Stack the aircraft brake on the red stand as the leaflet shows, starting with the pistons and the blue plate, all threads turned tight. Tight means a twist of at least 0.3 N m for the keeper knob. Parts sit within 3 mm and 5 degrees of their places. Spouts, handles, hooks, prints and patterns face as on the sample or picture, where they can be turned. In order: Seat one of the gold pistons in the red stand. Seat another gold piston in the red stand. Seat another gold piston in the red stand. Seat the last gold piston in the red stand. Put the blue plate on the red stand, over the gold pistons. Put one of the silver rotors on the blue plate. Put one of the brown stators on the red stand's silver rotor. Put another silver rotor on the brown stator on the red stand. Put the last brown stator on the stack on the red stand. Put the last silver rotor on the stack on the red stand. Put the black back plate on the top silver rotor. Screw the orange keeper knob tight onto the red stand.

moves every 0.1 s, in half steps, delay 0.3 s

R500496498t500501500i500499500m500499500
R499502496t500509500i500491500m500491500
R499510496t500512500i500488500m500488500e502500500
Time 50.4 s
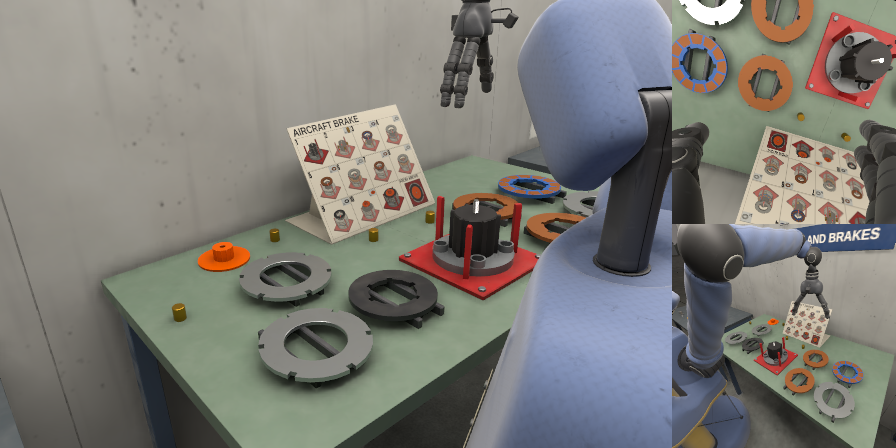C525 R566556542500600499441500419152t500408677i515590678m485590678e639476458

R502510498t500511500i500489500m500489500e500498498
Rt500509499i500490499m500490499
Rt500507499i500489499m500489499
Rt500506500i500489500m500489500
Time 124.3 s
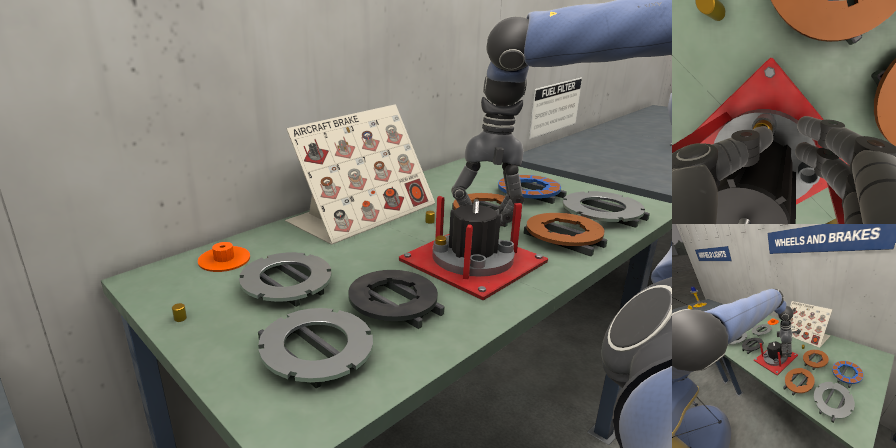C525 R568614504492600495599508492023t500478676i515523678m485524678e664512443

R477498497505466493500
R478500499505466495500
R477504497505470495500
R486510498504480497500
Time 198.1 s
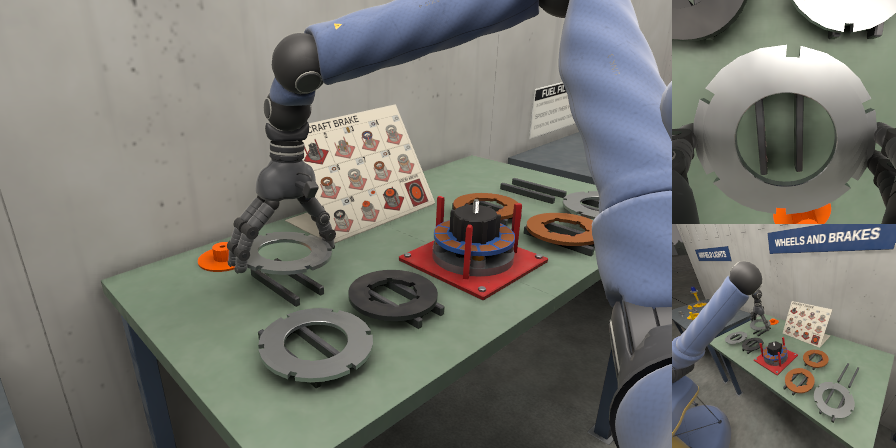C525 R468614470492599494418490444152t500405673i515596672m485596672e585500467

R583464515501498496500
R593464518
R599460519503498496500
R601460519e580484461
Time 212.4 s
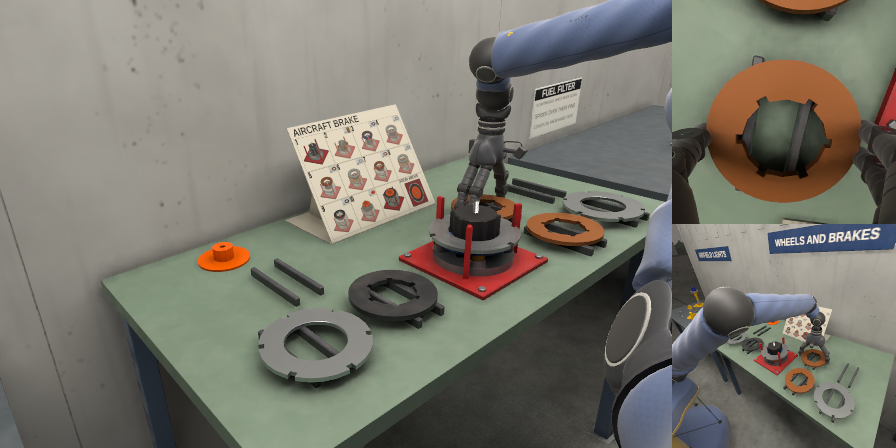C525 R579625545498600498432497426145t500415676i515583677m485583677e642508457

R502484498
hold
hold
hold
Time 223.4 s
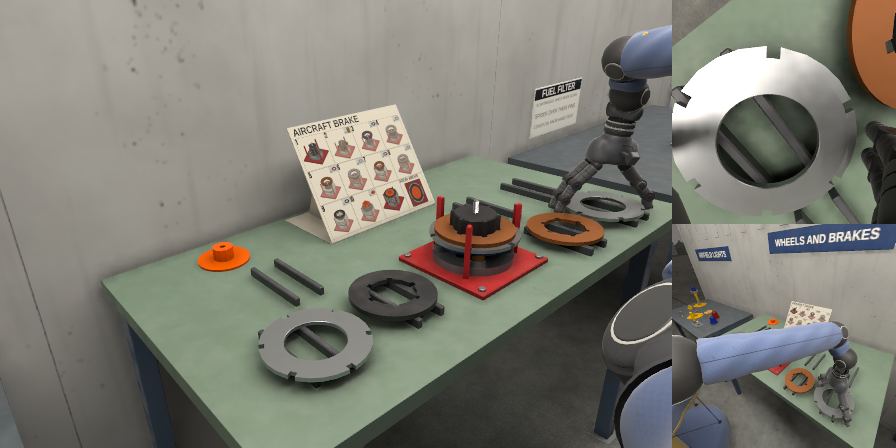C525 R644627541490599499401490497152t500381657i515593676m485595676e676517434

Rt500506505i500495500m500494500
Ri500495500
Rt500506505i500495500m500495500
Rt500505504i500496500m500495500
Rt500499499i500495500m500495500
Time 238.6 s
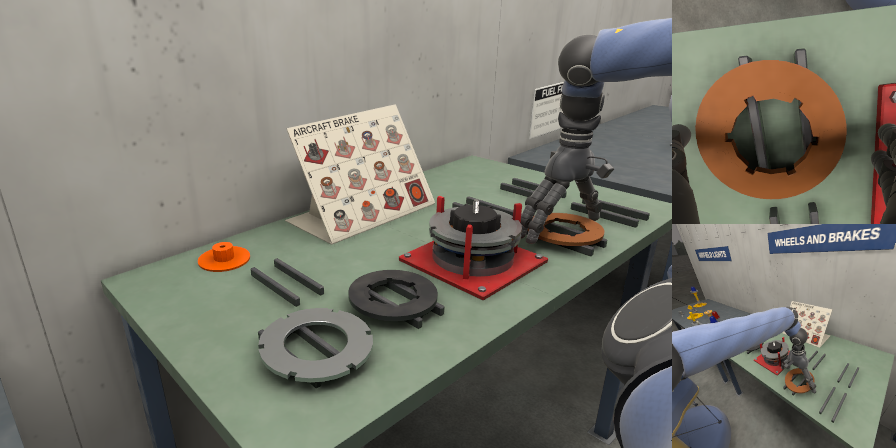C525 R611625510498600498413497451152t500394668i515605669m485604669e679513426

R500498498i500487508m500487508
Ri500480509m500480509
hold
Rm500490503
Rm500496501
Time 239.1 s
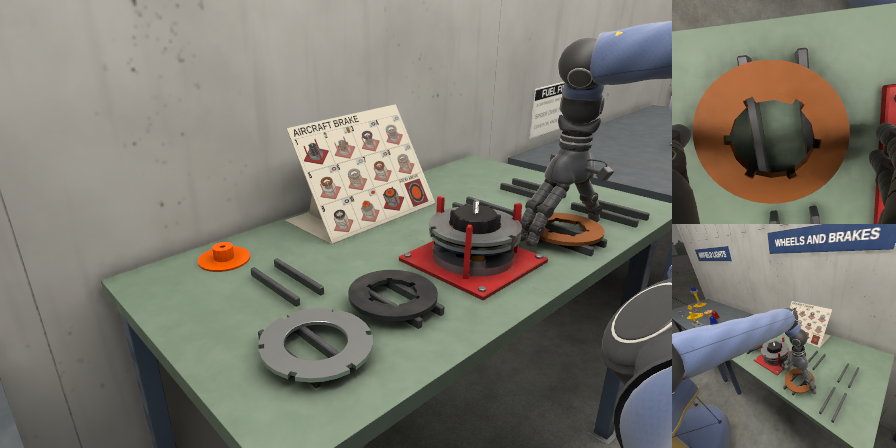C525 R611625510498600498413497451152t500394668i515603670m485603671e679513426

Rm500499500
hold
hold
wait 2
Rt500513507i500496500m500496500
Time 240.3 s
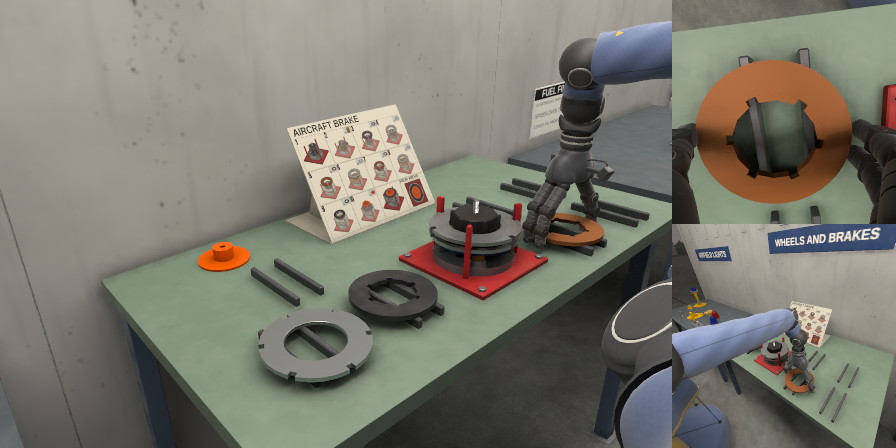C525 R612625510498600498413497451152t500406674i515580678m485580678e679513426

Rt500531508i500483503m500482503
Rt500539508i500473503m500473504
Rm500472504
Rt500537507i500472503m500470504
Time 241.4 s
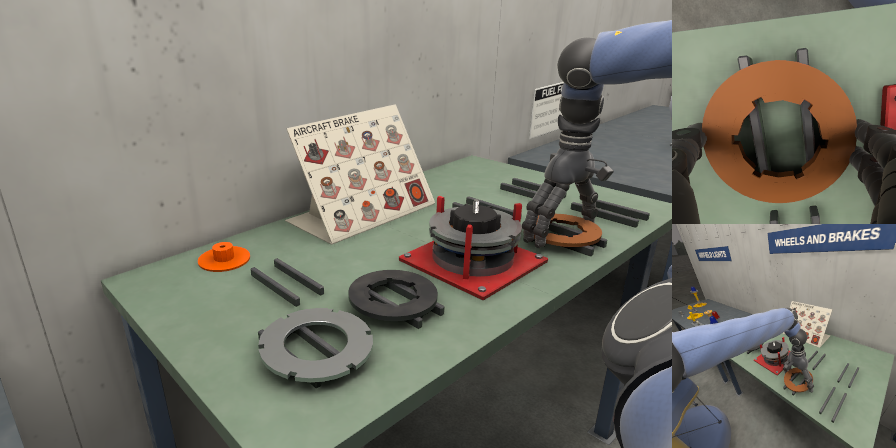C525 R611625510499600498413498451146t500411676i515580678m485580678e679513426

hold
Ri500481503
hold
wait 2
Rt500511503i500486504m500486504
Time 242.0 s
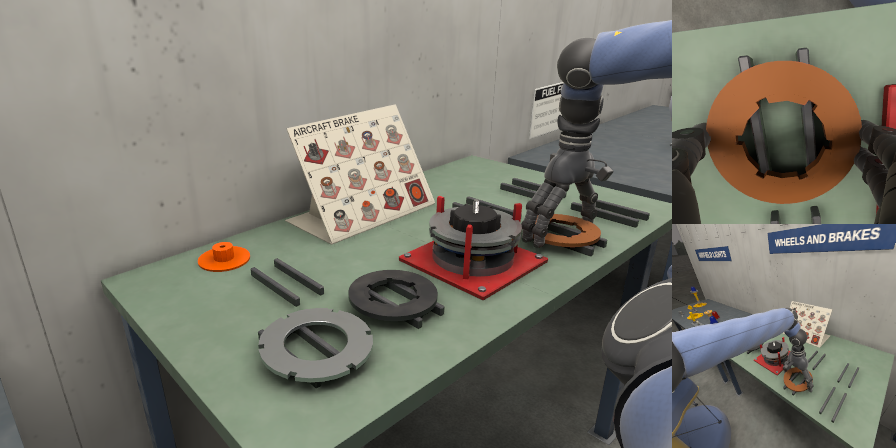C525 R611625510499600499413498451146t500415677i515583676m485584676e678513426

Rt500524504i500477505m500476505
Rt500536504i500468505m500468505
Ri500470505m500469505
Rt500538505
Rt500537505
Ri500490501m500489501
Ri500483503m500483503
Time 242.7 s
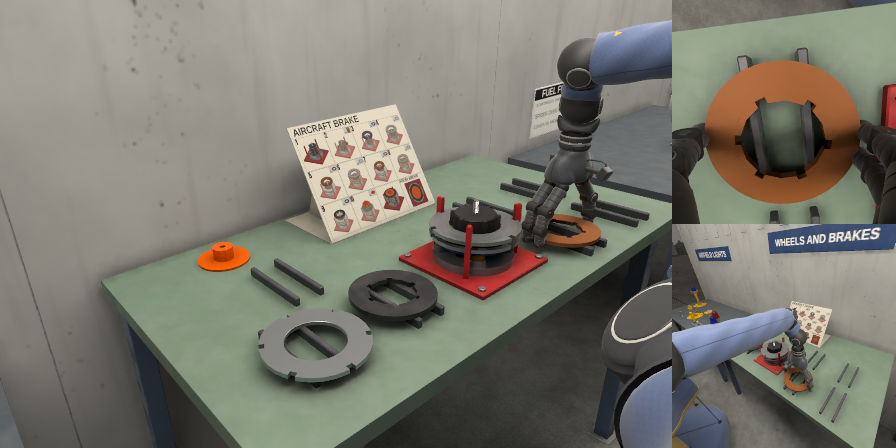C525 R611625510499600498413498451145t500414676i515582677m485583677e679513426

Rt500536505m500482503
Rt500532505i500479505m500478505
Rt500532504i500479504
Ri500480504m500479504
Rt500531504
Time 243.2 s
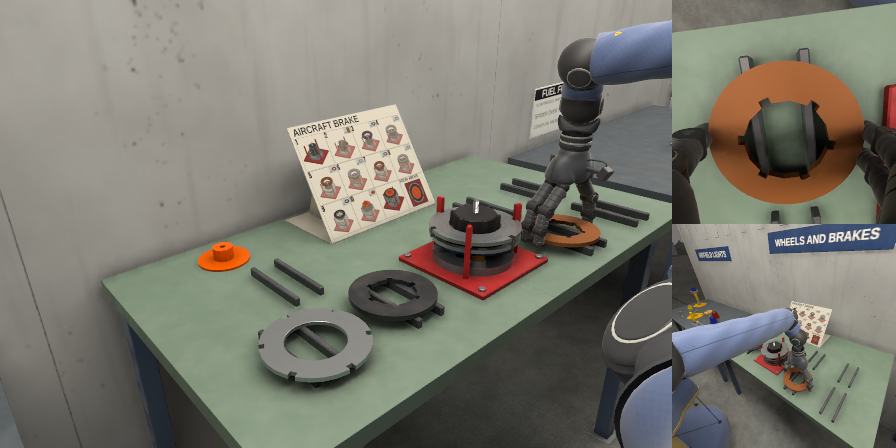C525 R611625510499600499413498451146t500417677i515585676m485586675e679513426

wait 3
Rt500511502i500485504m500484505
Rt500523504i500475506m500474506
Rt500535503i500467506m500466506
R500496498t500537504
R500492498i500470505m500469505
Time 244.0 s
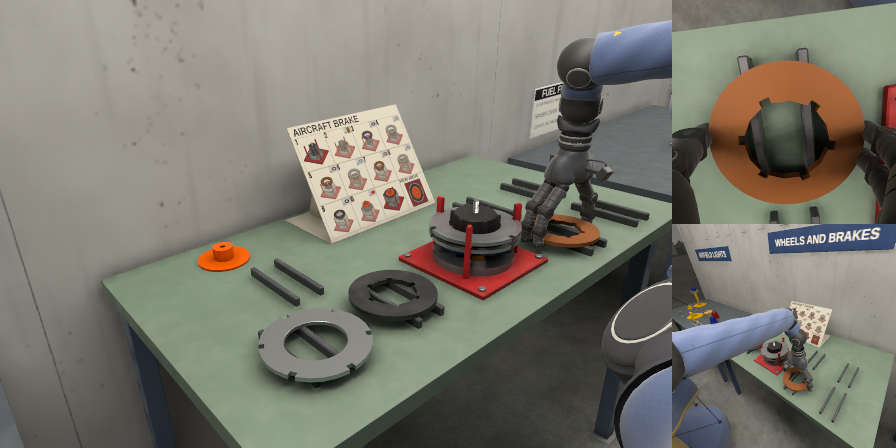C525 R611625510499600499413498451146t500417677i515586676m485586675e678513426

R500490498t500537504
R500486498
R500482498
R500478498500500502500
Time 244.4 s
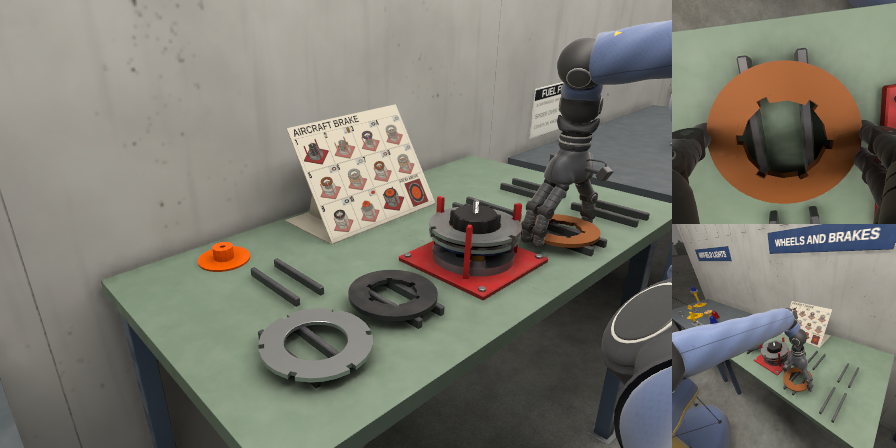C525 R611625510499600498413498451145t500416676i515584677m485584676e679513426

R500478498
hold
R500482500
hold
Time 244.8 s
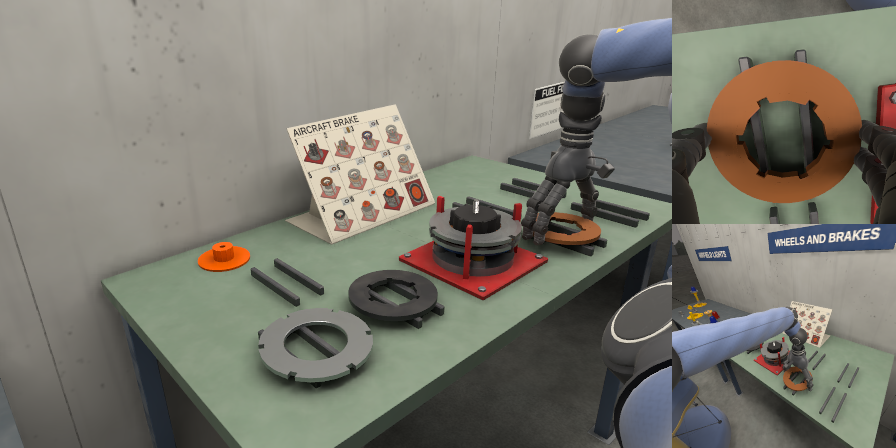C525 R611623510498600498413497451145t500416676i515584677m485584676e679512425

R498488498
R497490496
R500480498
R500466498
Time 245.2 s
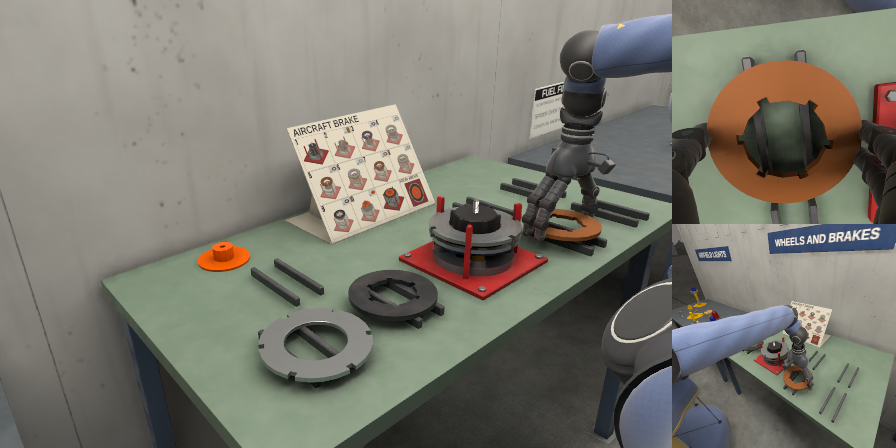C525 R611622510498600498413497451145t500416676i515584677m485584676e679512424

R498452498500498500500
R498440498
R494426497500496500500
R489416493500494500500
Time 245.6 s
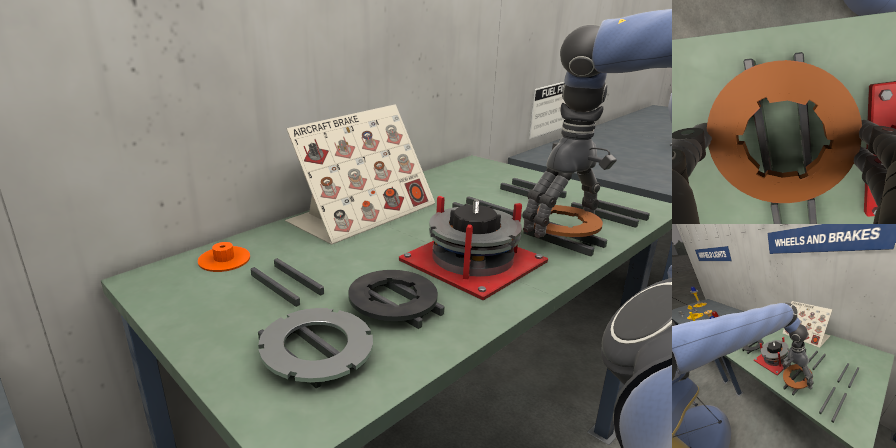C525 R611618510498600498413497451145t500416676i515584677m485584676e678510424

R478420489
R468428484500496498500t500538504i500471505m500471505
R455438480500496498500
R444448475500496500500
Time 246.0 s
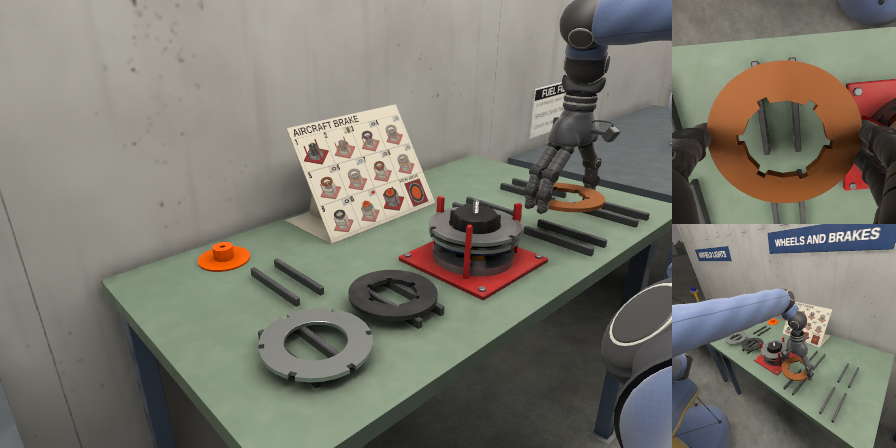C525 R610604509498600498415497448145t500416676i515584677m485584676e675504420

R431456469500494500500
R418462462500494500500
R408466458500494500500
R406468458500494502500
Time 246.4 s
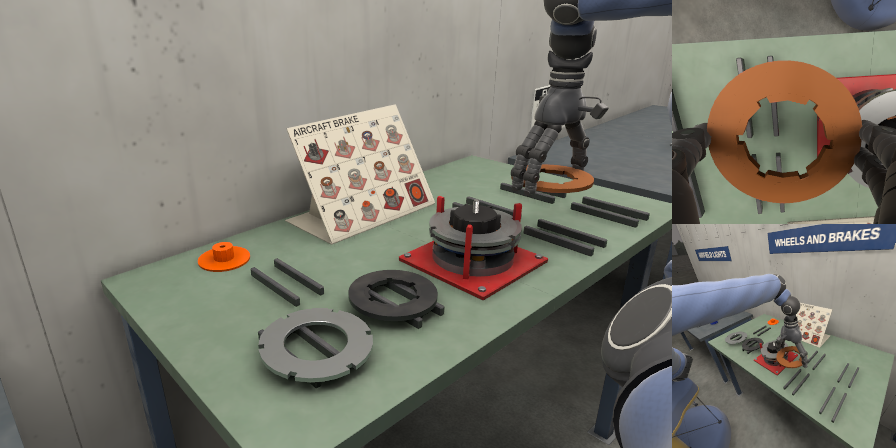C525 R599593505499600498416498446145t500416677i515584677m485584676e669497418

R410468459500494502500
R416472461498494502500
R425482463498494502500
R438494472500494502500
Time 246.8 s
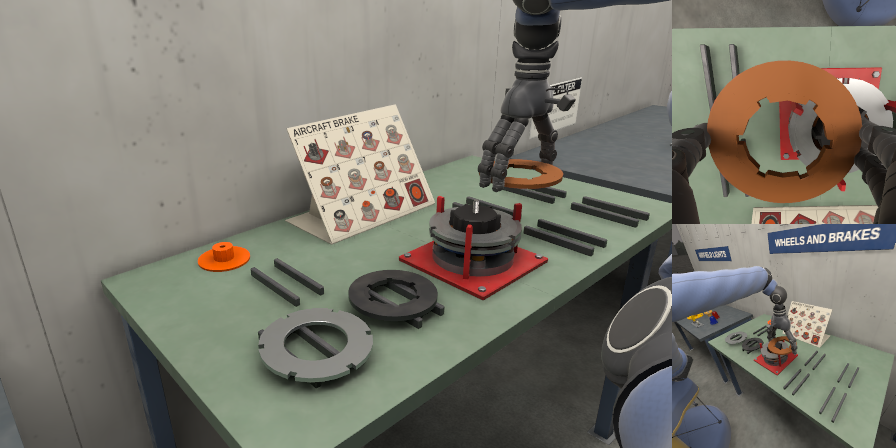C525 R580587497500600499419499442145t500416677i515584677m485584676e663493421

R453506478
R465518480498498500500
R476530485498496500500
R483540490e502524532
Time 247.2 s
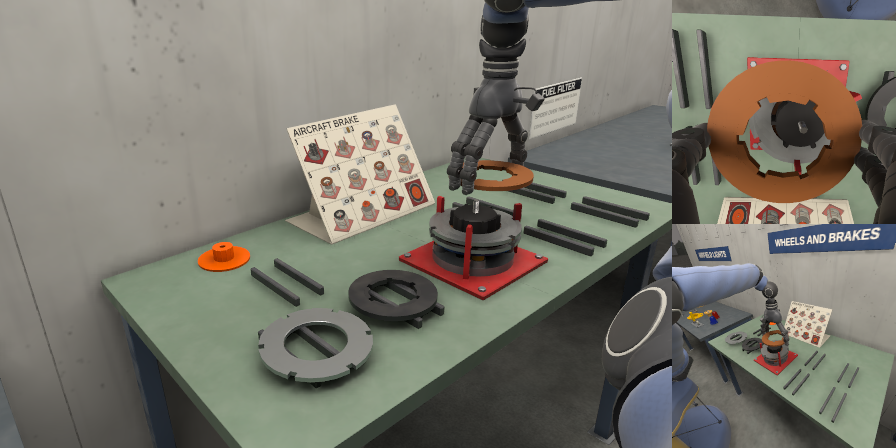C525 R564586490500600499421500438145t500416677i515584677m485584676e656492426

R493536495500498502500e507526525
R499528496e509522519
R502510498e506512511
R500496498e501504506
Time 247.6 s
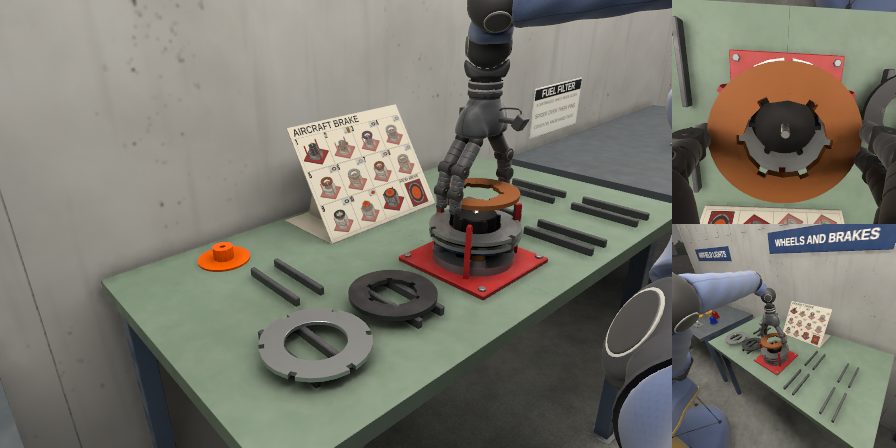C525 R559595488500600499422499437145t500416677i515584677m485584676e655495432

Re500502502
Rt500539504i500472505m500471505
R502490498
hold
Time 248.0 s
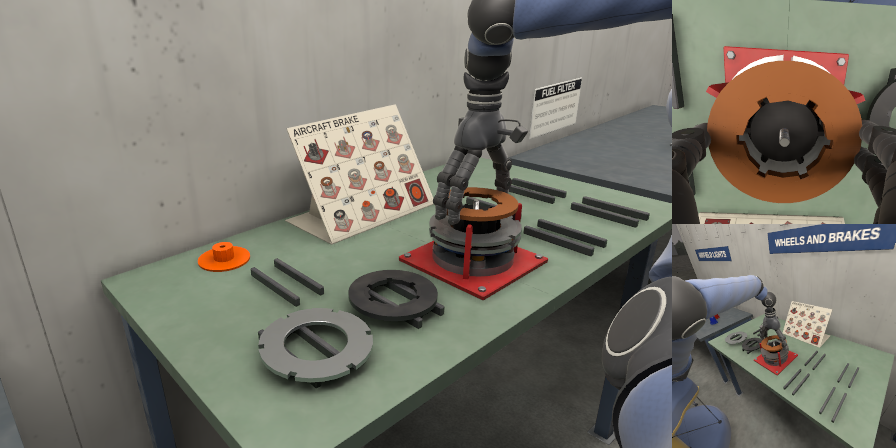C525 R559599488500600499423499437145t500416677i515584677m485584676e656497435

R504490497
hold
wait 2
R502498498
R502504498
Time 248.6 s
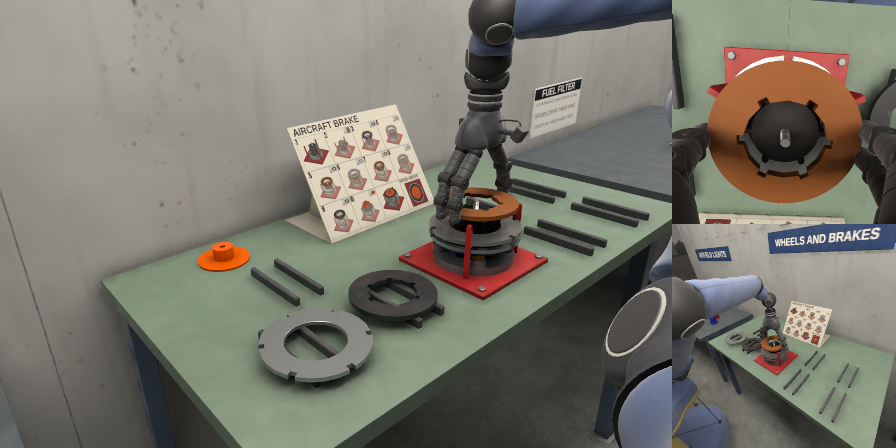C525 R559599488500600499423499437145t500416677i515584677m485585676e656497434

R502508498
R501508496
R501508496
R500506498
R500506498
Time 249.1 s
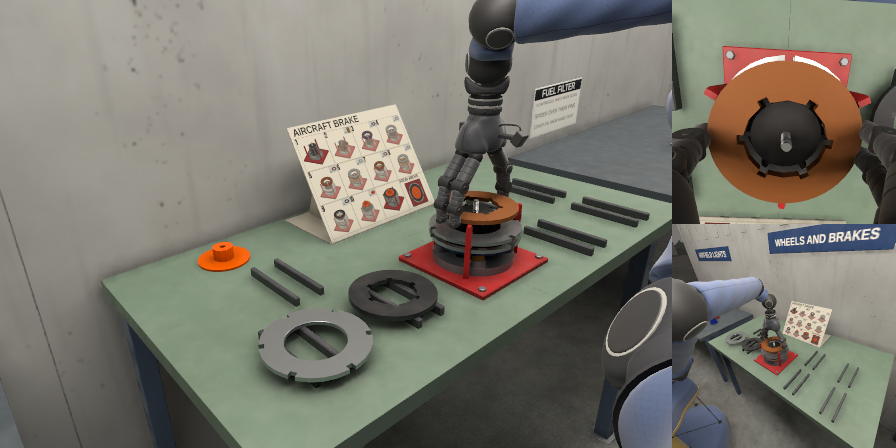C525 R560601488500600499423499437145t500416677i515584677m485584676e656499436

R502506498
hold
R502492498
hold
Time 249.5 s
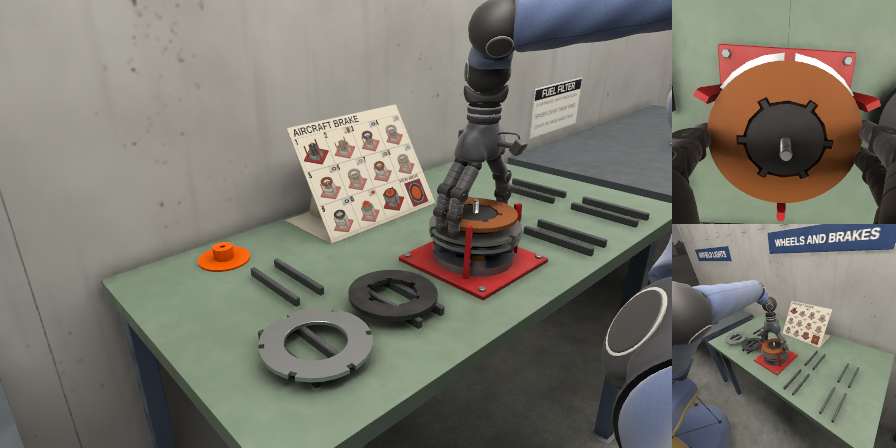C525 R559605488500600499423499437145t500416677i515584677m485585676e657501437

hold
R502498498t500530504i500479504m500479504
R502500498t500510503i500493502m500493502
Rt500499500i500501500m500501500
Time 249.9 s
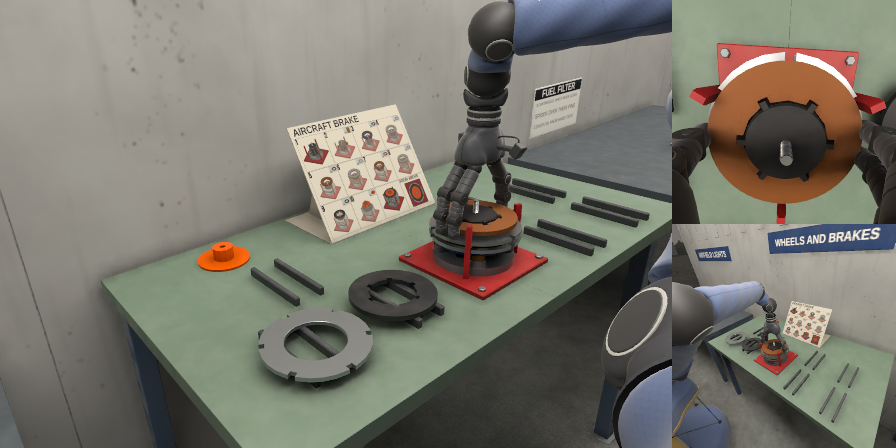C525 R560606488500600499423499437145t500417677i515584677m485585676e657501438

Rt500498500i500502500m500502500
Rt500497500i500503500m500503500
R502498498t500496500i500503500m500503500
Rt500489498i500509499m500509499
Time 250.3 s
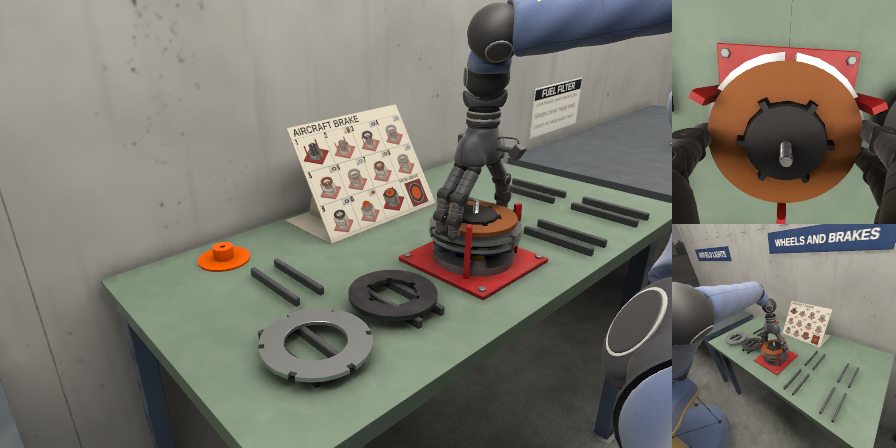C525 R560607488501600499423500437148t500416677i515585676m485586676e656501438

R499494496t500479491i500515494m500515494
R491470491t500471482i500521488m500520488
R475444481500498500500t500476481i500522485m500522486
R447446463500488500500t500486488e467470496
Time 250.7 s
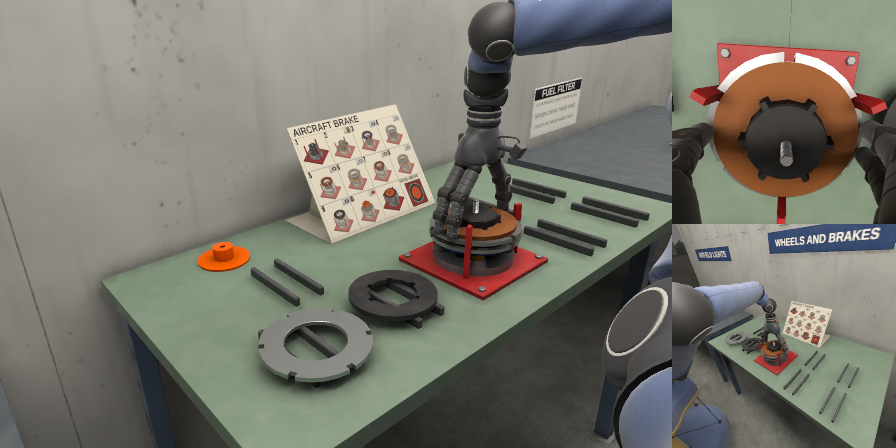C525 R560606488500600499423500437152t500411676i515591676m485591676e657501438

R422470446498478502500t500495495i500509494m500509494e455478514
R409490439496472503500
R407500440496470503500t500501500
R407502436496470503500
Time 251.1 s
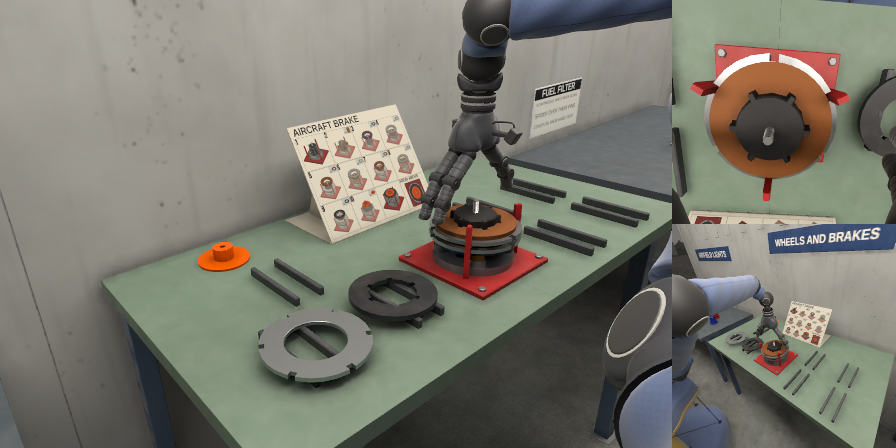C525 R554598484500600499425499434152t500382658i515614662m485615662e653496436

R408502431497470504500
R412502429497470504500
R416502426494470503500e439510546
R417502422494470503500e439522554
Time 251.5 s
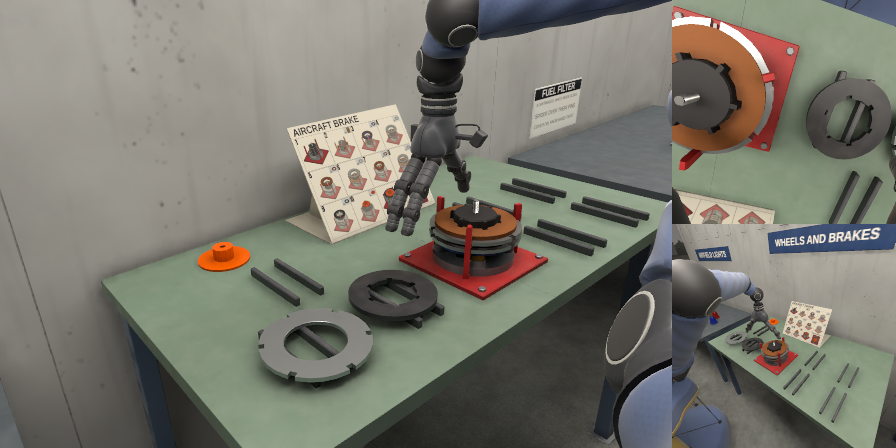C525 R534597472500600497441498420152t500382657i515618660m485618660e640493442

R421504420495470505500e439514542
R426502415497470504500
R429500408496470503500e431504529
R431502406494470503500e429516540
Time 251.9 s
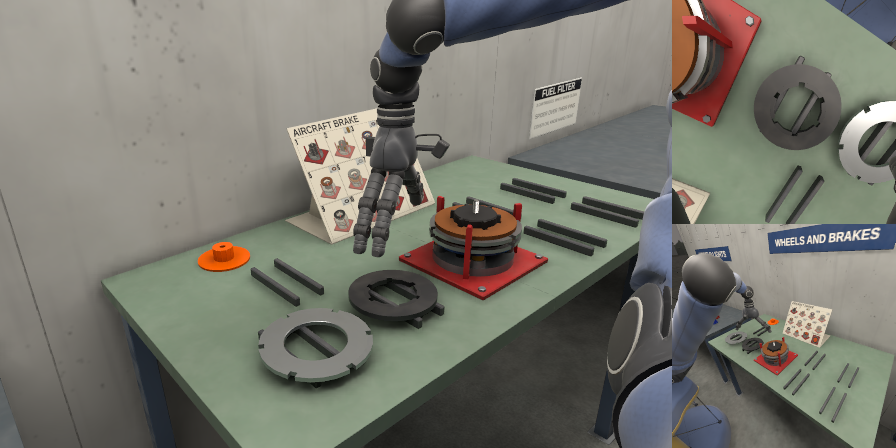C525 R517598459500600495458496410152t500382657i515618660m485618660e626492450

R434506410494470503500e429506525
R438512409494470503500
R440520409494470503500
R452540428494472503500
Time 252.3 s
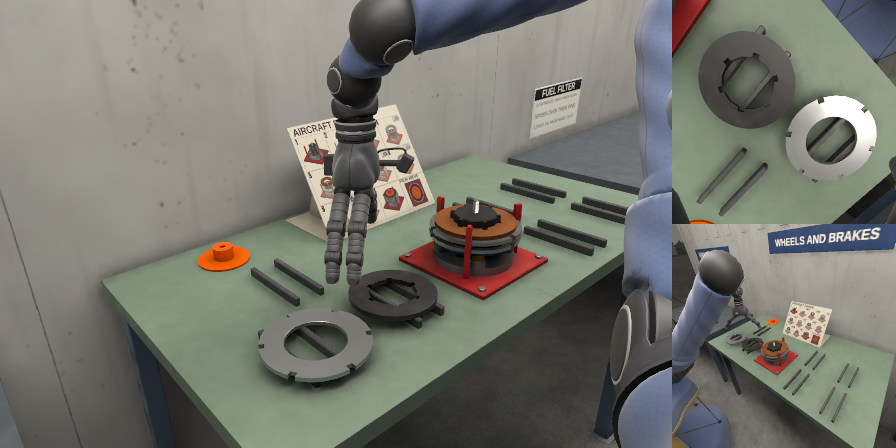C525 R499599438500600493481494402152t500382657i515618660m485618660e609491454

R465558448494474503500
R482560470494480503500e451536541
R492550485496486503500e467552555
R499530496498492502500e485542542
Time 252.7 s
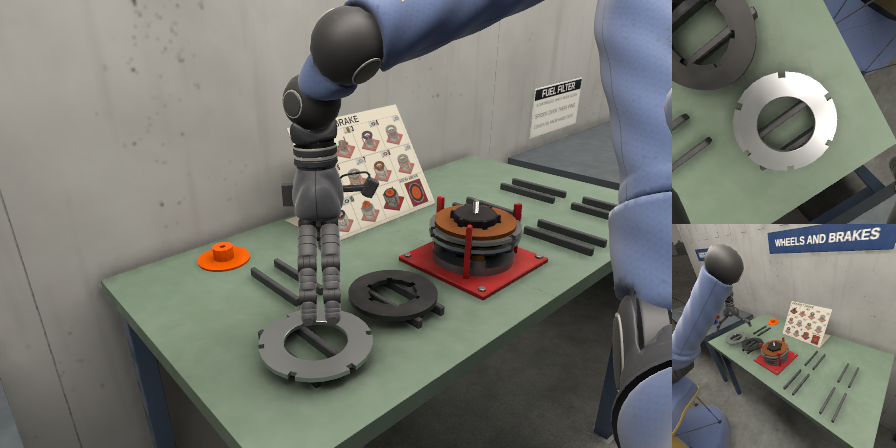C525 R487604421502600491503491400152t500382657i515618660m485618660e591487454

hold
hold
hold
hold
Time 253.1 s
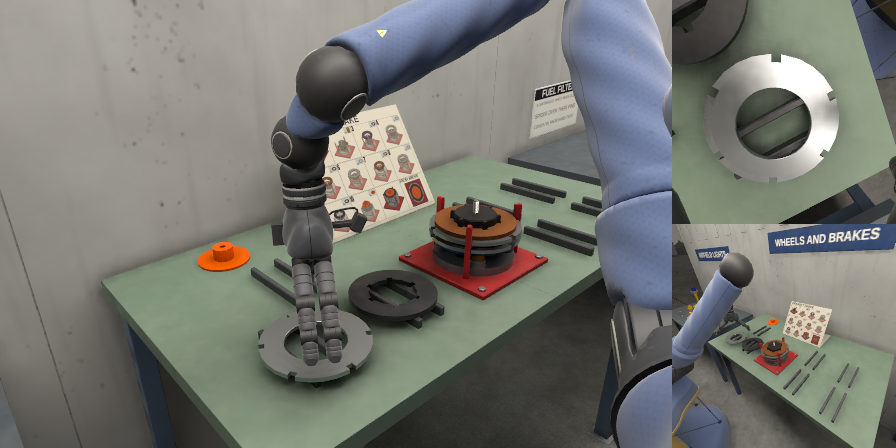C525 R484615417503599489514489402152t500382657i515618660m485618660e583493461

hold
R500498498
R500498498
hold
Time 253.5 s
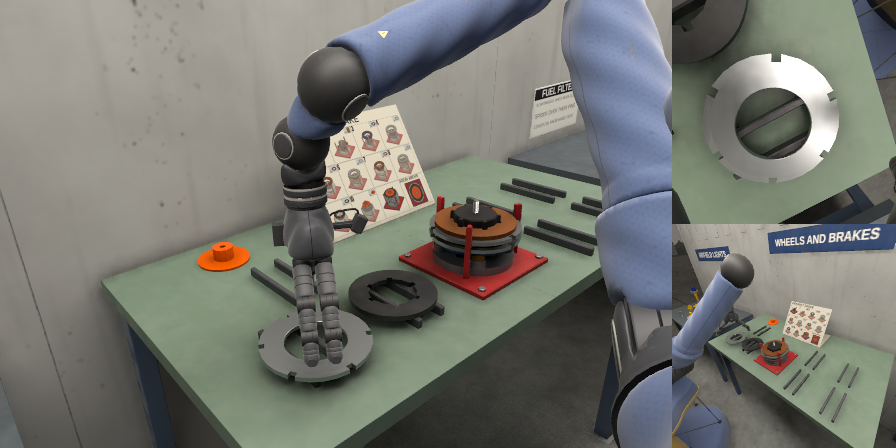C525 R484615417502599489514489402152t500382657i515618660m485618660e583494461

hold
R502522500500498500500
R502544500
R501548496
R503538492
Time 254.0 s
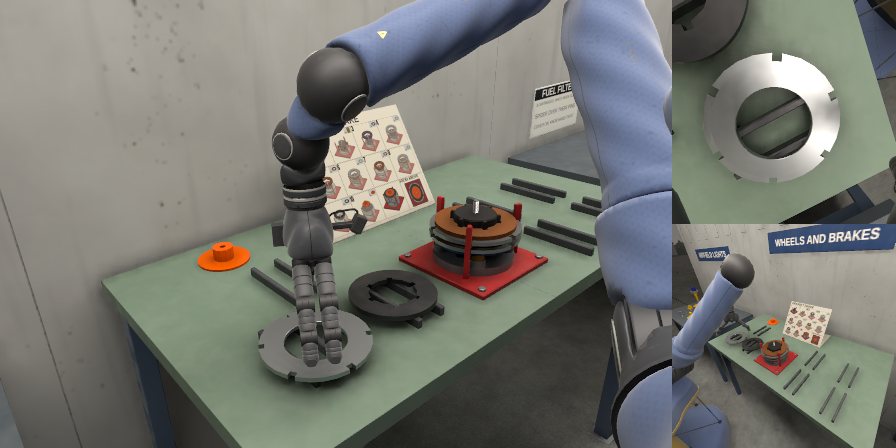C525 R484615417502599489515489402152t500382657i515618660m485618660e583494462

R503528490
R503518490
R501508494
hold
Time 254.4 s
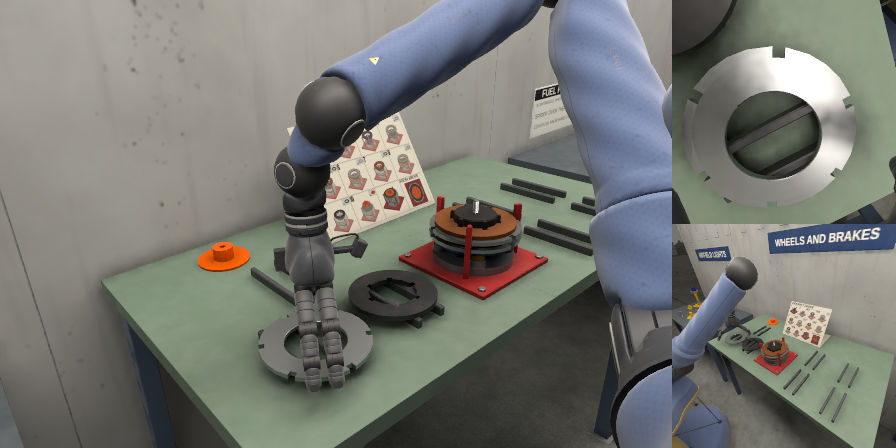C525 R484625416502599489515489402152t500382657i515618660m485618660e578497464

hold
hold
Ri500493507m500493507
Ri500488509m500488509
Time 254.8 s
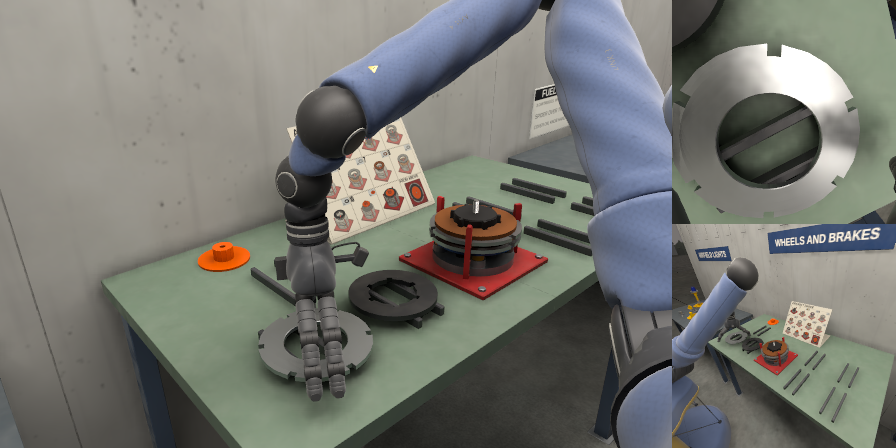C525 R484627416502599489515489402152t500382657i515618660m485618660e577498465

Ri500486509m500487509
Ri500483510m500484510
Ri500486508m500486508
Ri500488507m500486508
Ri500491505
